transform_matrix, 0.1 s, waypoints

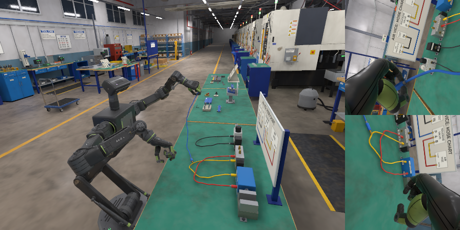R 479 -337 173, 30 -43 -85, 82 58 -1, 14, tips 17 26 107, 17 68 108, 6 44 74, -10 40 66, -22 39 60. L 546 323 336, 45 36 -82, -82 53 -22, 3, tips 18 -33 107, 19 -57 107, 7 -46 62, -10 -43 55, -22 -42 50. Base. Camera 737 -1126 743, -25 90 -36, 97 25 -5
right matrix: -0.495 0.817 0.295 0.479 0.696 0.577 -0.428 -0.337 -0.520 -0.007 -0.854 0.173; gripper: 0.014; thumb: 0.017 0.026 0.107; index: 0.017 0.068 0.108; middle: 0.006 0.044 0.074; ring: -0.010 0.040 0.066; little: -0.022 0.039 0.060
left matrix: -0.350 -0.820 0.452 0.546 -0.772 0.526 0.356 0.323 -0.530 -0.225 -0.818 0.336; gripper: 0.003; thumb: 0.018 -0.033 0.107; index: 0.019 -0.057 0.107; middle: 0.007 -0.046 0.062; ring: -0.010 -0.043 0.055; little: -0.022 -0.042 0.050
base: 0.000 0.000 0.000

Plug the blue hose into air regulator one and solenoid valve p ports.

right gripper: 0.015; thumb: 0.017 0.026 0.106; index: 0.017 0.068 0.107; middle: 0.006 0.043 0.074; little: -0.021 0.039 0.059
left matrix: -0.298 -0.901 0.315 0.550 -0.865 0.394 0.311 0.370 -0.404 -0.179 -0.897 0.278; gripper: 0.000; thumb: 0.019 -0.042 0.103; index: 0.021 -0.048 0.102; middle: 0.007 -0.046 0.063; ring: -0.010 -0.043 0.056
base: 0.000 -0.001 0.001
